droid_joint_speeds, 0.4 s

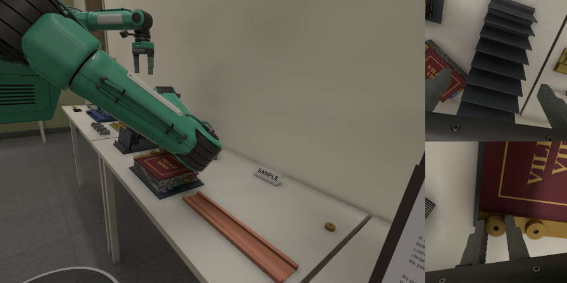R joints 49 22 -66 106 -126 104 150, 493 -41 76, 0 0 -100, -98 -20 0, 23. L joints 112 44 -99 108 107 -92 62, 543 199 363, 0 0 -100, 0 100 0, 110. Torso joints 689. Base. Camera 7 -773 395, 69 66 -31, 70 -71 6

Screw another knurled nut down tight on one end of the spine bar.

[0.00, 0.00, 0.00, 0.00, 0.00, 0.00, 0.02, 0.70, 0.00, 0.00, 0.00, 0.00, 0.00, 0.00, 0.00, 0.00, 0.000, 0.000, 0.000, 0.000]
